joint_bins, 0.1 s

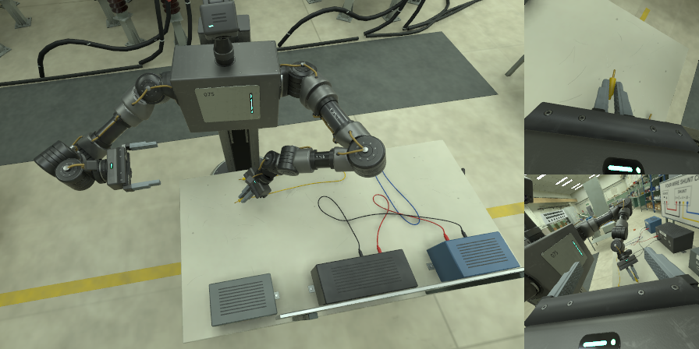R joints 44 52 -3 121 -61 50 -88, 393 -215 1178, -15 99 -7, 98 13 -16, 110. L joints 95 25 -118 138 -28 -38 -67, 387 19 879, 26 -62 -74, -92 -39 0, 11. Torso joints 677. Base. Camera 819 74 1828, -49 2 -87, 7 100 -1

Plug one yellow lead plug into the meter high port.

128 128 128 128 128 128 128 255 132 120 126 123 122 122 150 0 128 128 128 128
